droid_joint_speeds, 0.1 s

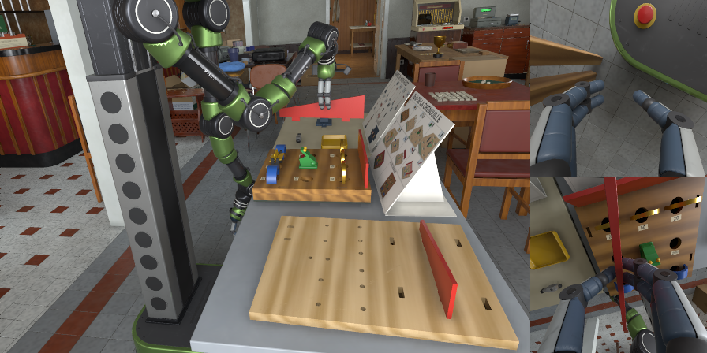R joints -45 37 92 20 -98 152, 477 222 984, -1 -7 -100, -16 -99 7, 2, tips 0 -10 144, 12 10 146, -12 10 146. L joints 60 -8 38 -15 -60 -34, 126 281 381, 22 -11 -97, -93 -34 -17, 40, tips 0 29 146, 12 -28 147, -12 -28 147. Torso joints 560. Base. Camera 499 -1061 1284, -18 90 -40, 98 17 -7

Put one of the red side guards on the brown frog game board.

[-0.18, 0.16, -0.50, 0.09, 0.24, -0.26, 1.00, 0.000, 0.000, 0.000, 0.000, 0.000, 0.000, 0.000, 0.000, 0.000, 0.00, -0.01, 0.01, 0.00, 0.00, 0.00, 0.68, 0.000, 0.000, 0.000, 0.000, 0.000, 0.000, 0.000, 0.000, 0.000, 0.000, 0.000, 0.000, 0.00]
